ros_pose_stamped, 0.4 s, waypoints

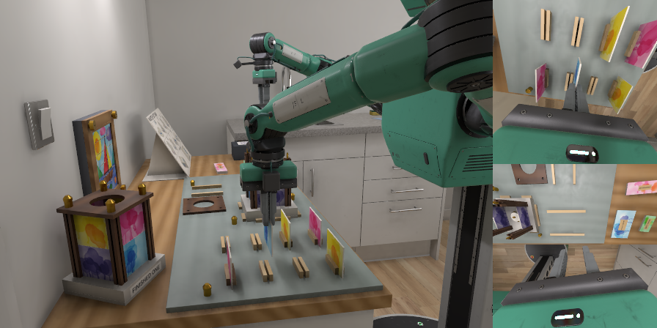R 468 -402 1111, 0 1 -100, 18 -98 -1, 31. L 564 183 922, 0 0 -100, -100 -1 0, 2. Base. Camera 688 881 1225, -11 -96 -25, -99 12 -3
right_pose: {position: {x: 0.4683, y: -0.4019, z: 1.1108}, orientation: {x: -0.996, y: -0.090, z: 0.002, w: 0.006}}
right_gripper: {position: 0.0315}
left_pose: {position: {x: 0.5640, y: 0.1832, z: 0.9218}, orientation: {x: -0.709, y: 0.705, z: -0.002, w: 0.000}}
left_gripper: {position: 0.0018}
base: {forward: 0.0000, left: 0.0000, turn_left: 0.000}

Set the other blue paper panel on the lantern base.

right_pose: {position: {x: 0.4683, y: -0.4025, z: 1.1107}, orientation: {x: -0.996, y: -0.090, z: 0.001, w: 0.006}}
left_pose: {position: {x: 0.5220, y: 0.0613, z: 0.9949}, orientation: {x: -0.710, y: 0.704, z: -0.014, w: -0.012}}
left_gripper: {position: 0.0000}
base: {forward: -0.0001, left: 0.0001, turn_left: 0.000}
